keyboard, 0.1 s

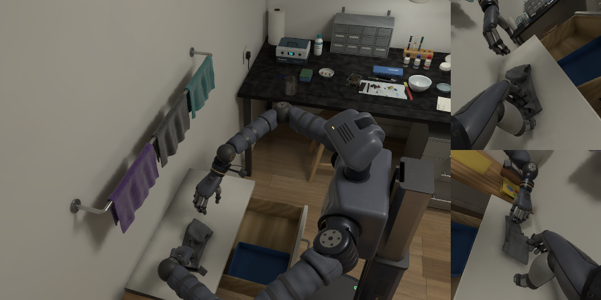R -128 1221 1010, -6 100 -7, -68 -9 -73, 59, tips 15 10 125, 21 84 125, 4 84 125, -13 85 122, -27 87 109. L -208 1304 799, 2 99 11, -15 12 -98, 36, tips 15 -21 124, 21 -72 125, 4 -73 125, -12 -73 122, -28 -75 109. Base. Camera 1458, -4 68 74, 100 6 0

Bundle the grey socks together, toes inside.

L> f2
